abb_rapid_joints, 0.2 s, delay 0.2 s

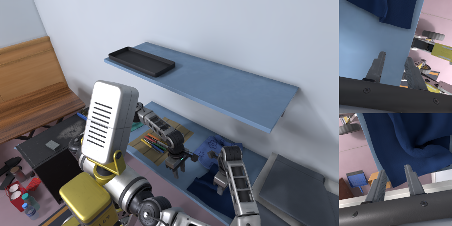R joints 131 79 -110 122 -73 103 -46, 326 -335 105, 0 0 -100, 100 -1 0, 35. L joints 98 -5 -84 97 97 -88 12, 297 -132 60, 0 -12 -99, -100 2 0, 38. Torso joints 186. Base. Camera -152 -477 873, 59 51 -63, 64 -76 -3
T_ROB_R: MoveAbsJ [131.0,79.3,-110.4,121.9,-73.0,103.2,-46.4], vmax, fine, tool0;
T_ROB_R: g_MoveTo 34.8;
T_ROB_L: MoveAbsJ [97.7,-4.9,-83.8,97.1,97.0,-87.7,11.9], vmax, fine, tool0;
T_ROB_L: g_MoveTo 37.5;
Set_torso [186.4];
Set_base [0.0,0.0,0.0];

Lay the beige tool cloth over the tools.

T_ROB_R: MoveAbsJ [128.7,91.8,-110.4,122.6,-80.9,106.0,-57.3], vmax, fine, tool0;
T_ROB_L: MoveAbsJ [96.6,-15.5,-84.7,86.4,94.6,-85.5,11.6], vmax, fine, tool0;
Set_base [-0.1,0.0,0.0];
